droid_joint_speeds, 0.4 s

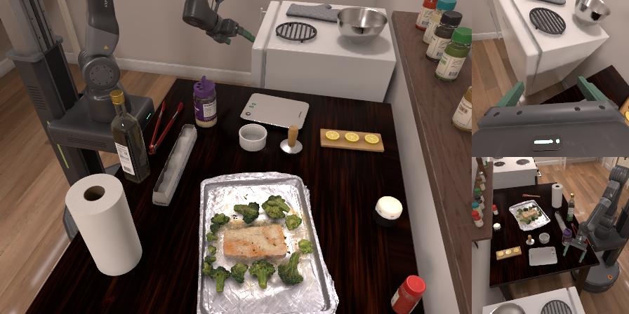R joints -37 19 105 55 10 92, 469 298 185, 53 57 -62, 84 -40 35, 110. Torso joints 365. Base. Camera 734 -954 786, -16 71 -68, 98 22 0

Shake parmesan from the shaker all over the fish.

[-0.15, -0.10, 0.25, 0.38, -0.63, 0.35, 0.00, 0.000, 0.000, 0.000, 0.000]
